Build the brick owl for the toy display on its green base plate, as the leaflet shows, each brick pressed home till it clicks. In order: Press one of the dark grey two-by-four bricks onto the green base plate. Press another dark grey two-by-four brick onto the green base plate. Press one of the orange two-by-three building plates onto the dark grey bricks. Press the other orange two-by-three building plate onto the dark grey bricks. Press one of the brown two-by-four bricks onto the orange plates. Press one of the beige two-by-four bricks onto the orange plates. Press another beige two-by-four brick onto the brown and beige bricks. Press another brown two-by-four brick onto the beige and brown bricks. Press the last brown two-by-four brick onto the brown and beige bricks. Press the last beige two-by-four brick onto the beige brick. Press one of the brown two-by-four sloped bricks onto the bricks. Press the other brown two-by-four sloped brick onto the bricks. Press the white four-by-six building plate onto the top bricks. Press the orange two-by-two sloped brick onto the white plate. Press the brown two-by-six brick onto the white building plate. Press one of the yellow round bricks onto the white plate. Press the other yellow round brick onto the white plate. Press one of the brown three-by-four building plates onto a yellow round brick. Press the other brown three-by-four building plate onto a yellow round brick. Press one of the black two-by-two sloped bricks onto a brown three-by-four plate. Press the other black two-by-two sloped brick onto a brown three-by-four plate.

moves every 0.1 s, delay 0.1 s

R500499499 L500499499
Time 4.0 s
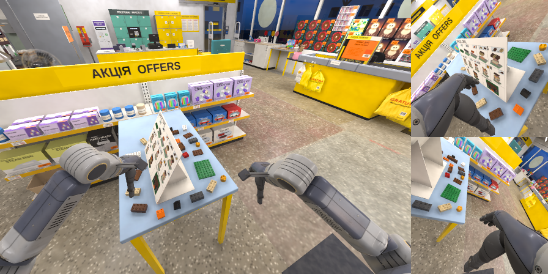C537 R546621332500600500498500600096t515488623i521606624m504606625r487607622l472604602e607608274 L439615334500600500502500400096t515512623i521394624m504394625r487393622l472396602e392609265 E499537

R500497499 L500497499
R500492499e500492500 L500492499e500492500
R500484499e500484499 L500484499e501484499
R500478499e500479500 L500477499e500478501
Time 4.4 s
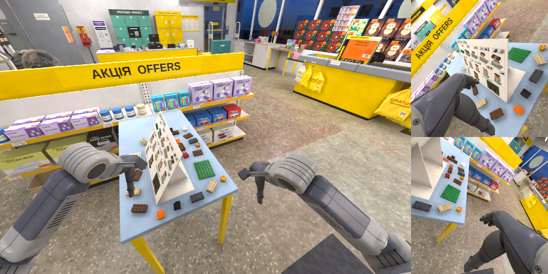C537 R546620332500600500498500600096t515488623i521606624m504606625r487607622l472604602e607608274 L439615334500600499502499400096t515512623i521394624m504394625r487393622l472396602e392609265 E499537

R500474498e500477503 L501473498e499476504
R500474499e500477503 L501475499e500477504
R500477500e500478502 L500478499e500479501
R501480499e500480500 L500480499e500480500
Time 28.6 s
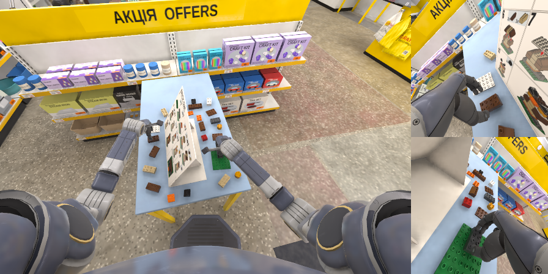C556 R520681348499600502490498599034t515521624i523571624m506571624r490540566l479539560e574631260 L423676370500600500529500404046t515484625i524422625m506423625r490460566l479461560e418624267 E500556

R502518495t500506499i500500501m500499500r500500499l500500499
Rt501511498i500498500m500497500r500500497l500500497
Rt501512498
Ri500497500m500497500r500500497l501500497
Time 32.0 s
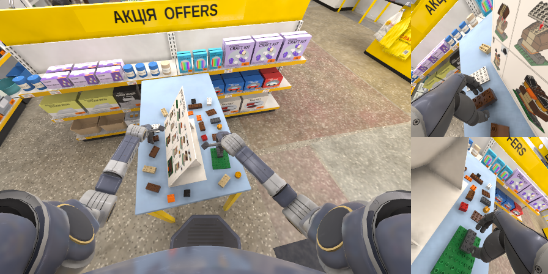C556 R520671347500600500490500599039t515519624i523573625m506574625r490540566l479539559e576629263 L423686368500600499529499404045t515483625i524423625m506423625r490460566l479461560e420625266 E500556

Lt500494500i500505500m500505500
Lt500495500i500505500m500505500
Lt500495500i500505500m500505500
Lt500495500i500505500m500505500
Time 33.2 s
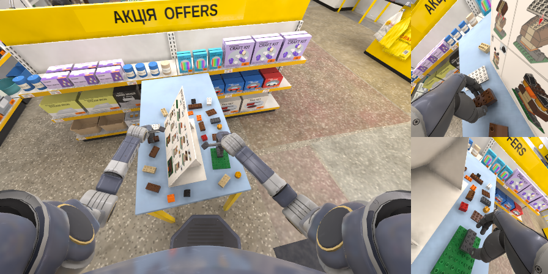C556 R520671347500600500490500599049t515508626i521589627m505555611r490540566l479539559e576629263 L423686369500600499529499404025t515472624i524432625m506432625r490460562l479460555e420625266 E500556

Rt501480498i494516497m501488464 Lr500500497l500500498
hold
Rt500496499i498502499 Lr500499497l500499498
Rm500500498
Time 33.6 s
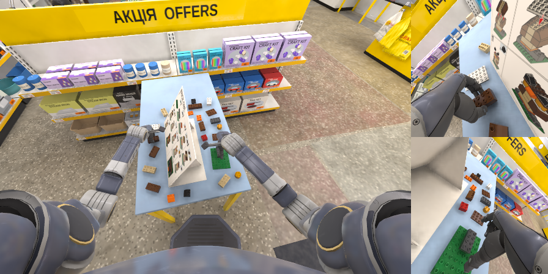C556 R520671347500600500490500599071t515488623i515605624m506543575r490540566l479539559e576629263 L423686369500600499529499404025t515473624i524432625m506432625r490460559l479460553e420625266 E500556

hold
R504500497501502500500t500508502i500489502 L500496499r500499498l500499498
R514499492501510500500t500512501i499482497 L500488499
R525499486500519500500t500511501i500484496 L501479499
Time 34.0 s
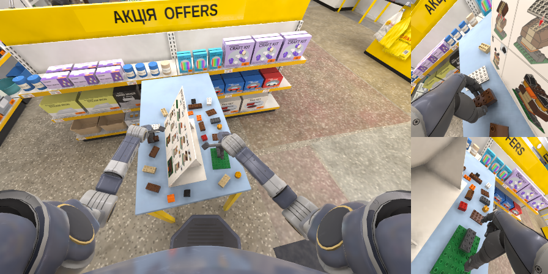C556 R522671345500600500497500600059t515495625i515594625m506543575r490540566l479539559e575631259 L423684368500600499529499404025t515473624i524432625m506432625r490459556l478459551e419625265 E500556

R535499481500527500500t500510499i500487487 L501473499r499498499
R542498478500533500500t500509494i501488486 L500471499e491495503
R546498476500536500500t500512487i501489489 L500475499e491495504
R547499475500537499500t501511484i502490495 L501482499e496497504
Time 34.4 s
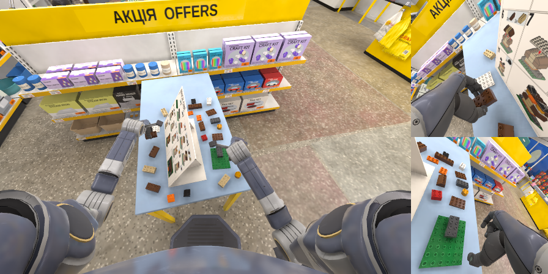C556 R540671337499600500543500590036t515509619i516576609m506543575r490540566l479539559e560635242 L423672369500600499529500404025t515473624i524432625m506432625r490457556l478459551e417624266 E500556

R548499475500537499500t501510487i501491498 L500491499
R548499475500536499500t501511493i501494499
R548499475500536500500t501510498i500496500
R548499475499537500500t500504499
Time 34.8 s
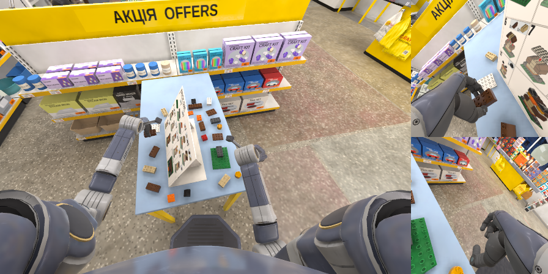C556 R561670327499600501584500554018t517522606i517568607m506543575r490540566l479539559e547634234 L423670369500600499529499404025t515473624i524432625m506432625r490457556l478459551e417624266 E500556

R547499476499536499500t500501500
R542499478500532499500t500501500i500499500
R534499482500525500500t500503500 L501499499
R523499487499518500500t500501500i500498500
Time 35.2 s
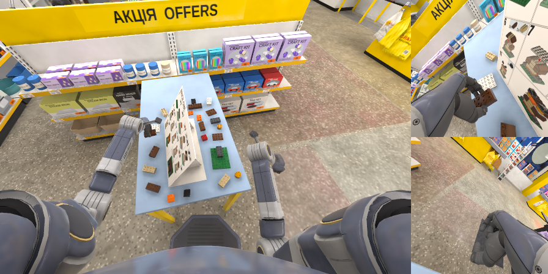C556 R578670318500600501600500509015t517525606i517567608m506543575r490540566l479539559e553635238 L423670369500600499529499404025t515473624i524432625m506432625r490457556l478459551e416624266 E500556

R511499492499509499500t501503499i501496499m500500498r500500499l500500499
R503500497t501500500i500499500m500500499r499500500l500500501
R501500499500500500500t500502500i500501500
Rm500500501l500500501
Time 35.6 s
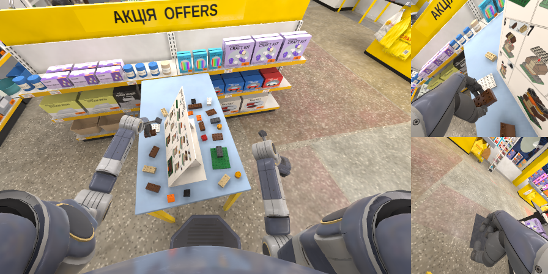C556 R581670316501600500600499501013t518527606i518565608m506543573r490540566l479539560e556635239 L423670369500600499529499404025t515473624i524432625m506432625r490457556l478459551e416624266 E500556

Rt500501500
B500499501
B497495506
B493487514
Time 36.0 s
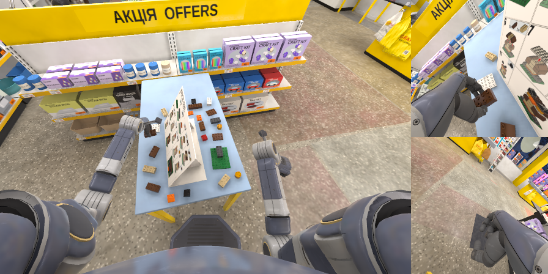C556 R582670316501600500600499501012t517528606i517566608m506543574r490540566l479539560e556635238 L423671368500600499529499404025t515473624i524432625m506432625r490457556l478459551e417624265 E500556

L501498498500500500500 B489479522
B485471530
R503500497 B482464538
B479458545
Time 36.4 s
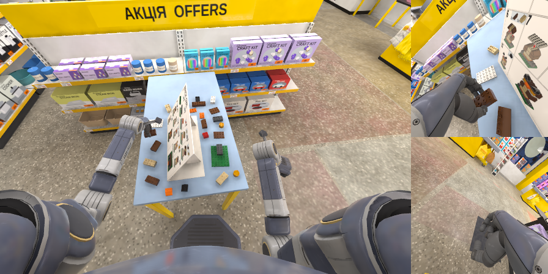C556 R582669316501600500600499501012t517528606i517566608m506543574r490540566l479539560e556635238 L423670368500600499529499404025t515472624i524432625m506432625r490457556l478459551e417624266 E500556

B477453550
L501499500 B475448555
B473444560
B472441563
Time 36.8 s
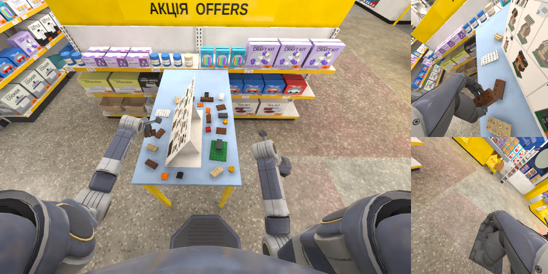C556 R582669316501600500600499501012t517528606i517566608m506543574r490540566l479539560e556635239 L423670369500600499529499404025t515472624i524432625m506432625r490457556l478459551e417624266 E500556

B472439564
B471438565
B471439565
B472441563
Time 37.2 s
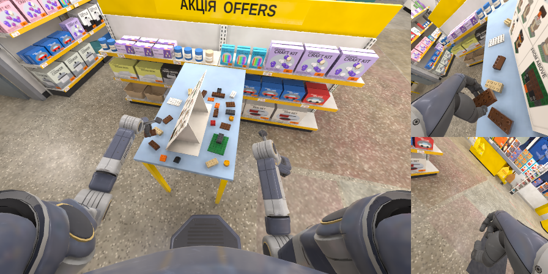C556 R581670317501600500600499501012t517528606i517566608m506543574r490540566l479539560e556635239 L423670369500600499529499404025t515472624i524432625m506432625r490457556l478459551e416623267 E500556

B473443560
B475447556
B477452552
Lt503466486i497520493m500518492 B479457546
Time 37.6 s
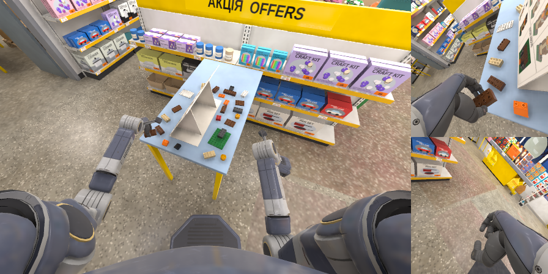C556 R582670316501600500600499501012t517528606i517566608m506543574r490540566l479539560e556635238 L423670368500600499529499404025t515472624i524432625m506432625r490457556l478459551e417624265 E500556

B481461541
B484469532
B488477524
R502503494 B492485515
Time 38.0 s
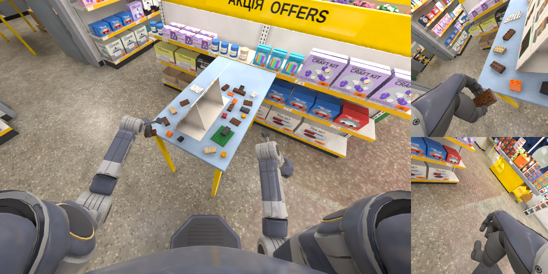C556 R584669314500600500600500501012t517528606i517566608m506543574r490540566l479539560e553635236 L425669366500600500529500404025t515473624i524432625m507432625r490457556l478459551e419625262 E500556

R498504498 B497494507
R497503499 B501498504
B503494509
B504485517
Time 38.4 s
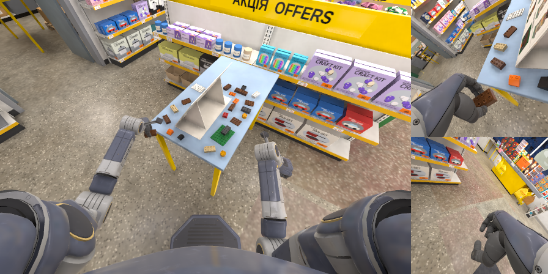C557 R585669313501600500600499501012t517528606i517566608m506543574r490540566l479539560e555635233 L426671366501600499529499404025t515473624i524432625m507432625r490457556l478459551e422624261 E500556

R506502493 B505476525
B507468532
B508462539
B510457546
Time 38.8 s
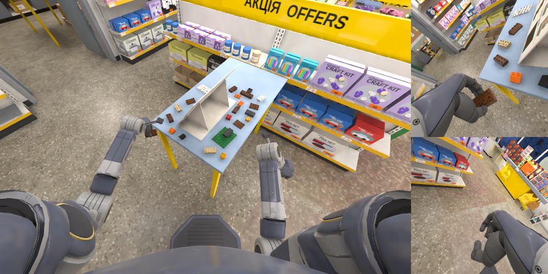C556 R585669313501600500600499501012t517528606i517566608m506543574r490540566l479539560e553635234 L427670366500600499529499404025t515473624i524432625m507432625r490457556l478459551e421625262 E500556

B513452552
B515447558
R502502497500500501500 B515442562
B516438565
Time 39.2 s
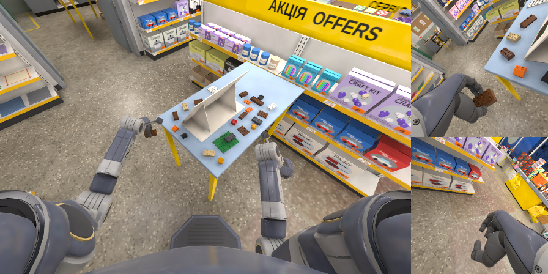C556 R582670315500600500600500500012t517528606i517566608m506543574r490540566l479539560e551635238 L424669368500600500529500404025t515473624i524433625m507432625r490457556l478459551e416624266 E500556

Lt505465486 B516434572
B517433573
R489495493 B518434572
R494497493 B519435572
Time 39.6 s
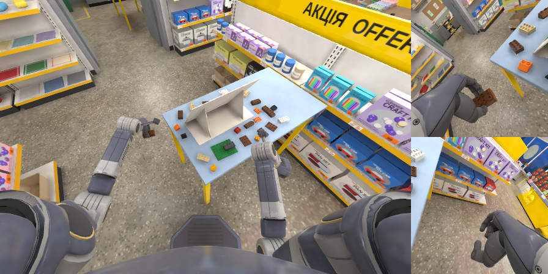C557 R578670313500600499600500501012t517528606i517566608m506543574r490540566l479539560e543635231 L419670365500600499529499404025t515473624i524432625m507432625r490457556l478459551e410624262 E500556

B519435571
R503504498 B518436569
B517438568
R505504504 B517440565
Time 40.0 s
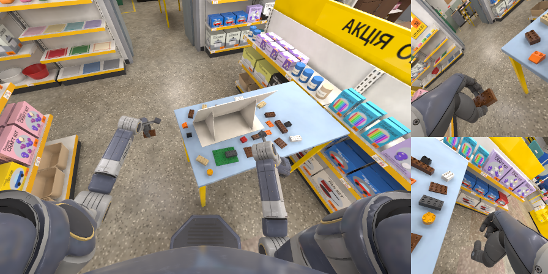C556 R581669316500600500600500501012t517528606i517566608m506543574r490540566l479539560e554635239 L423670369500600499529499404025t515473624i524432625m507432625r490457556l478459551e417624267 E500556

R503501505 B516442561
B514447556
B512453550
R496498498 B511459544
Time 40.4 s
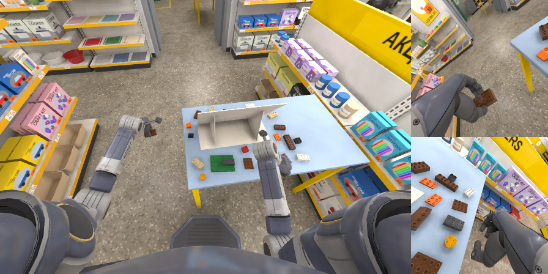C556 R581670316500600499600500501012t517528606i517566608m506543574r490540566l479539560e555635239 L422670369500600499529499404025t515473624i524432625m507432625r490457556l478459551e415623266 E500556

B509465538
B506472531
B504479523
B503486515
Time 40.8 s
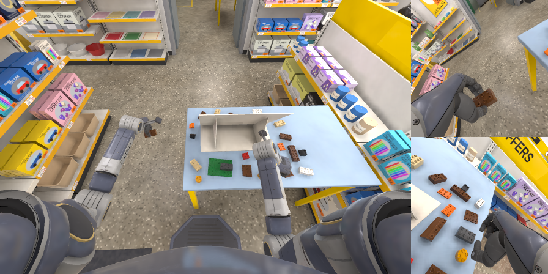C556 R581670316500600499600500501012t517528606i517566608m506543574r490540566l479539560e555635239 L422670369500600499529499404025t515473624i524432625m507432625r490457556l478459551e415624266 E500556

B502493507
hold
hold
hold
